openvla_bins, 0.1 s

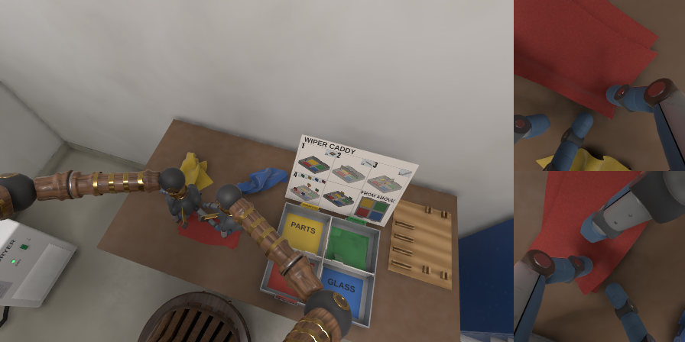R -87 215 1091, 0 48 88, 53 -74 41, 30, tips 0 -25 179, 145 0 158, 0 25 179, -146 0 158. L -273 163 1120, -1 47 88, -54 74 -40, 30, tips 0 25 179, 146 0 158, 0 -25 179, -145 0 158. Base. Camera 1090, 0 -48 -88

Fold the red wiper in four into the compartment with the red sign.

128 127 126 128 128 128 46 128 127 128 128 128 128 128 129 128 128 128 128 128 128 128 128 128 128 39 128 128 128 128 128 128 128 128 128 128 128 128 128 128 128
